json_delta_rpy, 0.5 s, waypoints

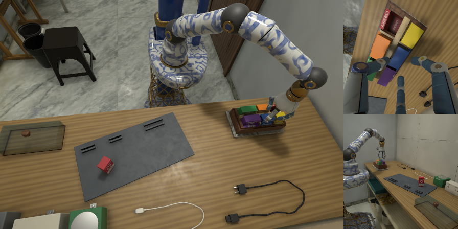R 504 383 925, -1 1 -100, 100 0 -1, 53, tips 0 -36 147, 30 17 146, -29 17 146. Base. Camera 838 -167 1610, -49 12 -87, 14 99 6

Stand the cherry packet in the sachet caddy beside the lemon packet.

{"arm": {"position": {"x": 14.0, "y": -76.5, "z": 53.9}, "rotation": {"roll": 2.7, "pitch": -10.3, "yaw": -4.5}, "thumb": {"thumb_x": 0.0, "thumb_y": 0.1, "thumb_z": 0.1}, "index": {"index_x": 0.2, "index_y": -0.1, "index_z": 0.7}, "middle": {"middle_x": -1.2, "middle_y": 0.4, "middle_z": 0.0}}, "base": {"forward": 0.0, "left": -0.1, "turn_left": 0.0}}
